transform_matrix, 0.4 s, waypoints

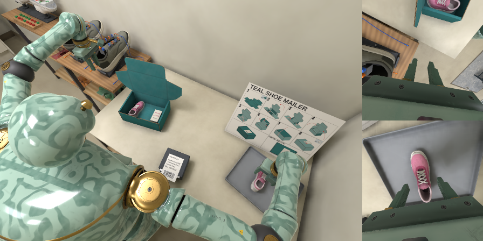R 343 -660 72, 0 -1 -100, -40 -92 1, 72. L 588 285 265, -1 0 -100, -100 2 1, 28. Base. Camera 70 -334 840, 50 14 -85, 30 -95 1
right matrix: 0.917 -0.398 -0.002 0.343 -0.398 -0.917 -0.009 -0.660 0.001 0.009 -1.000 0.072; gripper: 0.072
left matrix: -0.016 -1.000 -0.010 0.588 -1.000 0.016 0.002 0.285 -0.002 0.010 -1.000 0.265; gripper: 0.028
base: 0.000 0.000 0.000

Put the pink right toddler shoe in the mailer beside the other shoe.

right matrix: 0.914 -0.406 0.006 0.346 -0.406 -0.914 -0.012 -0.662 0.011 0.009 -1.000 0.028
left matrix: 0.000 -1.000 -0.009 0.588 -1.000 0.000 0.001 0.285 -0.001 0.009 -1.000 0.265
